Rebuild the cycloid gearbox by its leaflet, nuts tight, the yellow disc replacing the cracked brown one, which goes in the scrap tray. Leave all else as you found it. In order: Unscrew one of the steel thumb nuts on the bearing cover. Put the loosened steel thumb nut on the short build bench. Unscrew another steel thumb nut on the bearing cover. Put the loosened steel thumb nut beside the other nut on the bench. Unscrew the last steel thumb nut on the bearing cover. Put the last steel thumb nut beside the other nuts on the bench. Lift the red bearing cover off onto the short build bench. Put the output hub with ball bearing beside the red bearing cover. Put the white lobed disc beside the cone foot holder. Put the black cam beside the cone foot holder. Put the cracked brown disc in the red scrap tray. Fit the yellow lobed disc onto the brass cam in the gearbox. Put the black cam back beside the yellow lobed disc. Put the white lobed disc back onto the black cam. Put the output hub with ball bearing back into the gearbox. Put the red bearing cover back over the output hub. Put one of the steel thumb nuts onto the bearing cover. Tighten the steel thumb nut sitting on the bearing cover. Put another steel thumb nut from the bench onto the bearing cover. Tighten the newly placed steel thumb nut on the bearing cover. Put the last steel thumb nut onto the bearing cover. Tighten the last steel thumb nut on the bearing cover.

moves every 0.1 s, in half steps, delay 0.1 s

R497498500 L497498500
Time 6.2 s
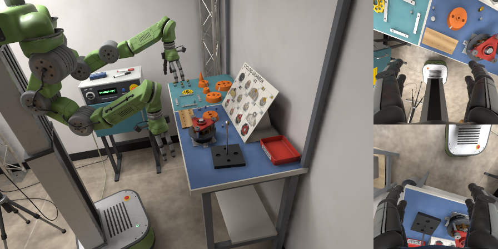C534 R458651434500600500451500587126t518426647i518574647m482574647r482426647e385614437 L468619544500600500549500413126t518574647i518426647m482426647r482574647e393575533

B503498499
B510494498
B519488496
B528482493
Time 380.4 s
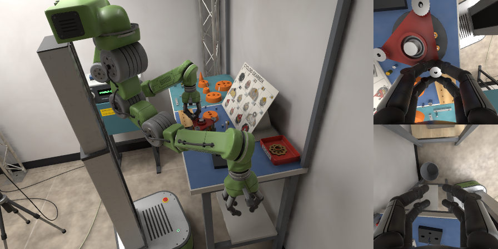C534 R529658362510599503402510483025t518480646i518521647m482521647r482480647e466611409 L490661505500600500401500515000t519505646i518494647m482495646r482507646e417621516

L497498500500616500500t500491496i500515493m500512494r500487494
L499498502500616500500i500514494m500513494r500486494
L499500502500618500500i500514493r500487494
L496500502500618500500
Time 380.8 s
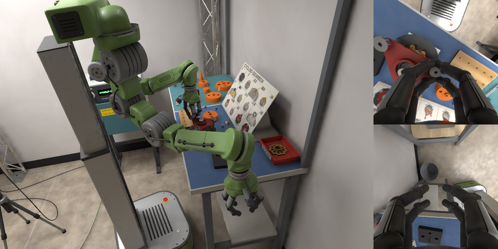C534 R529658362510599503402510483025t518480646i518521647m482521647r482480647e466611409 L490661505500600500456500590000t519504646i518495647m482497646r482505646e416616516

L496500502500618500500
L497500500500618500500t499492496
L497498500500618500500
L496498502500618500500
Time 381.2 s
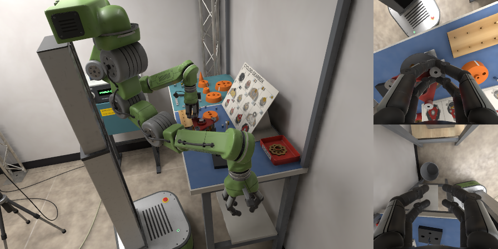C534 R529658362510599503402510483025t518480646i518521647m482521647r482480647e466611409 L490661505500600500540500592000t519504646i518494647m482497646r482505646e415612516

L496500502498616499500
L499500502498618499500e500496500
L497500500500618500500e503506500
L496500502500618500500
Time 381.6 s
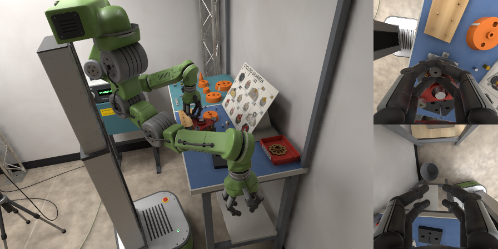C534 R529658362510599503402510483025t518480646i518521647m482521647r482480647e466612409 L490661505500600500596500529000t519504646i518494647m482497646r482505646e415611516

Re501498498 L499500502500616500500e500502500
L499500502500618500500e498504499
L496498502500618500500e498500499
Re500496500 L496500502500618500500e497502500
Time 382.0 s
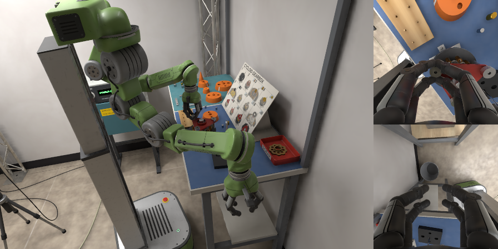C534 R529658362510599503402510483025t518480646i518521647m482521647r482480647e466611409 L490661505499600500584501446000t519505646i518494647m482497646r482506646e415611516

L499500502498618499500e500502500
L499500502498618499500e499500502
L497500500500616500500e500500500
L497500500500610500500
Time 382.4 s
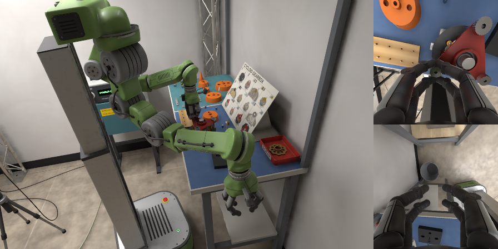C534 R529658362510599503402510483025t518480646i518521647m482521647r482480647e465611409 L490661505500600500524500403000t519505646i518494647m482497646r482506646e415611516

L499500502500570500500
hold
L497500500498504499500t500492497i500514494m500508496r500490496
Lt500491496i500515493m500510495r500489495
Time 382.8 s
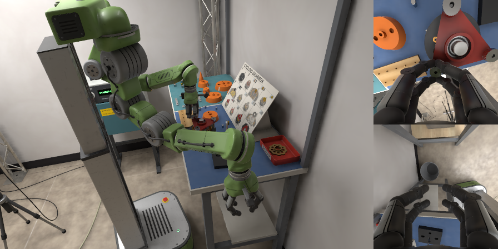C534 R529658362510599503402510483025t518480646i518521647m482521647r482480647e466611409 L490661505500600500483500402000t519505646i518494647m482498646r482505646e415610516

L497500503500500500500t500494498i500512495m500506497r500492497
Lt499493497i500513494m500508496r500492496
L499500502t499494497i500512494m500507496
Lt499493497i500513494
L497500500500498500500t500497498i500508496m500503498r500496498
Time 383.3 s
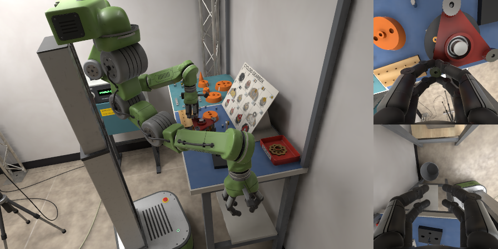C534 R529658362510599503402510483025t518480646i518521647m482521647r482480647e465611409 L490661505500600500482500402000t519505646i518494648m482497645r482505646e415610516

L497500500500488500500t500505499i500499498m500494500r500504500
L499500502500448500500t500510500i500492499m500489501r500509501
L499498502500406500500m500487502r500511502
L499498502500386500500i500491501m500489502r500510502
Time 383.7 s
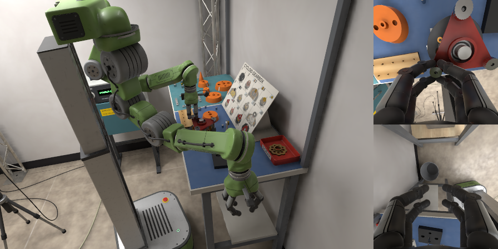C534 R529658362510599503402510483025t518480646i518521647m482521647r482480647e465611409 L490662506500600500508500400005t519511646i518490646m482491645r482510646e415611516

L496498502500382500500i500496500m500495501r500504500
L497498500501380498500m500499500r500501500
L497500500500380500500m500501500
L499500502500382500500r500499500
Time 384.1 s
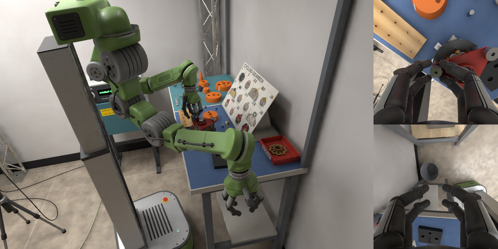C534 R529658362510599503402510483025t518480646i518521647m482521647r482480647e465611409 L490661505500600500587500451014t519515646i518485646m482484647r482516647e416617516

L499498502500382500500
L497498500500382500500
L497500500500382500500
L497500500500382500500e503506500
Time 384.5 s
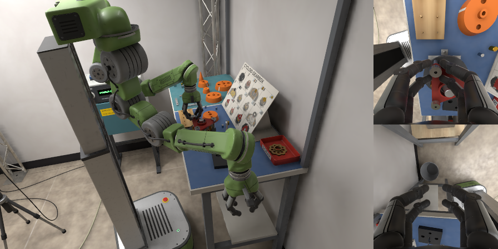C534 R529658362510599503402510483025t518480646i518521647m482521647r482480647e466611409 L490661506500600500597500525014t519515646i518485646m482485647r482515647e417620516

L497500500500382500500e500498500
L497498500500380500500e500496500
L497498503500382500500
L499498502500382500500e503504500
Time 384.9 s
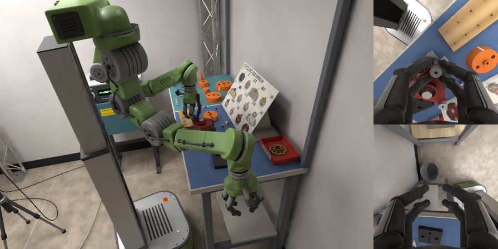C534 R529658362510599503402510483025t518480646i518521647m482521647r482480647e465611409 L490661505500600500542500591014t519515646i518485646m482485647r482515647e417621516

Re501508498 L497500500500382500500e500498500
L497500500500382500500e497498500
L497500500500382500500e500502500
L497500500498380499500e500500500
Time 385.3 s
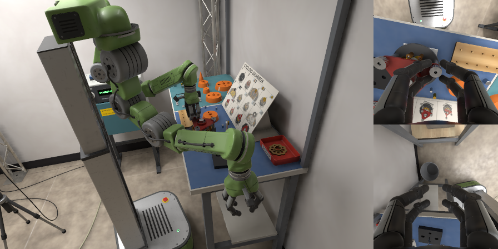C534 R529658362510599502402510483025t518480646i518521647m482521647r482480647e466612409 L490661505500600500449500586014t519515646i518485646m482485647r482515647e417621516

L496500502498380499500e499498502
L496498502500380500500e500498500
L499498502500380500500e503502500
L499500502500382500500e503502500
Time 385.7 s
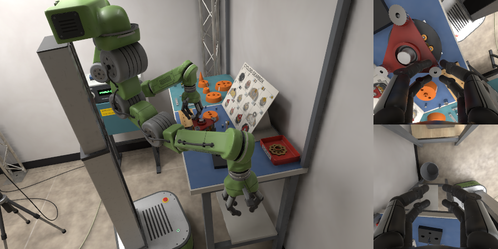C534 R529658362510599503402510483025t518480646i518521647m482521647r482480647e466612409 L490661506500600500403500526014t519515646i518485646m482485647r482515647e417621516

L497500500500390500500
L497498500498430499500
L497498500498474499500
L499498502500496500500
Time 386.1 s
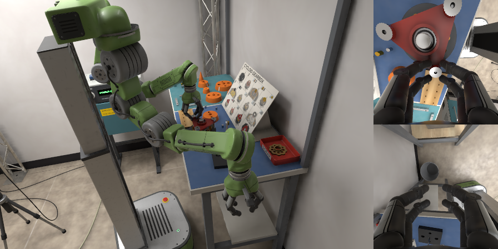C534 R529658362510599503402510483025t518480646i518521647m482521647r482480647e466612409 L490661505500600500407500463014t519515646i518485646m482485647r482515647e417623516

hold
hold
L496500502501502498500t500497500i500502500m500503500r500497500
L496500502501504498500t500495500i500504500m500505500r500495500
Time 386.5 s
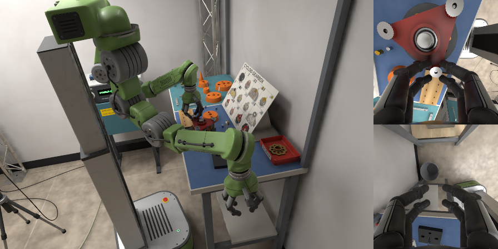C534 R529658362510599503402510483025t518480646i518521647m482521647r482480647e466612409 L490661506500600500407500463013t519514646i518485646m482485647r482515647e417623516

L497498500500506500500i500504500m500505500r500495500
L497498500500506500500t499495500i500504500m500505500r500495500
L497500500500506500500t499495500i500504500m500505500r500495500
L497500500500506500500t500495500i500504500m500505500r500495500
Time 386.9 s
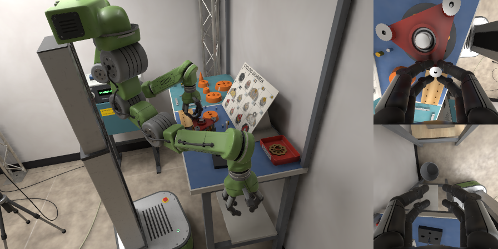C534 R529658362510599503402510483025t518480646i518521647m482521647r482480647e466612409 L490661505500600500406500467002t518508647i518490646m482491647r482509647e417623516

L499498502498506499500t500501500i500505500m500505500r500495500
L499498502498512499500i500505500
L497500500500550500500t500497499i500502499m500504498r500496498
L497500500500592500500t500492497i500506496m500509495r500491495
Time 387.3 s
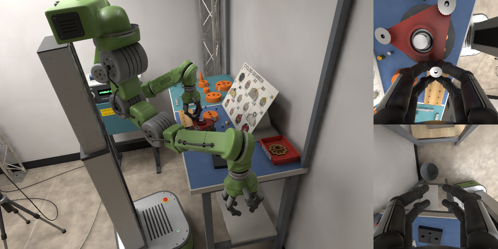C534 R529658362510599503402510483025t518480646i518521647m482521647r482480647e466612409 L490661505500600500401500484000t518508647i518493647m482494647r482507648e417622516

L497500500500614500500t500489496i500511494m500513493r500486493
L497498500500618500500t500490496i500513494m500514493r500485493
L497498500500618500500t500492496m500513494
L497498500500618500500
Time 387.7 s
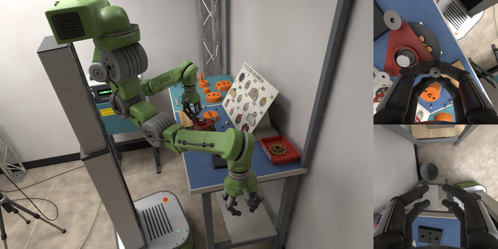C534 R529658362510600503402510483025t518480646i518521647m482521647r482480647e466612409 L490662505500600500423500564000t519503645i518495645m482497645r482505646e416618516

L497498500500618500500
L497498500500618500500t499493497
L496498502500616500500
L496500502500616500500
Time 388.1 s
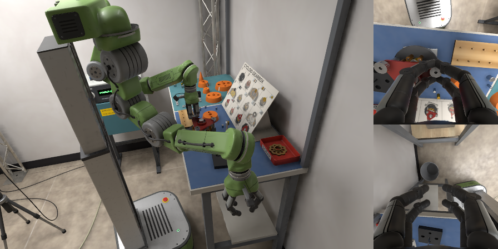C534 R529658362510599503402510483025t518480646i518521647m482521647r482480647e466612409 L490661506500600500498500600000t519503646i518495645m482497646r482505646e415614516

L497500500498616499500
L497498500498618499500m500512494r500486493
L497498500500618500500
Re500498500 L497500500500618500500e501500498
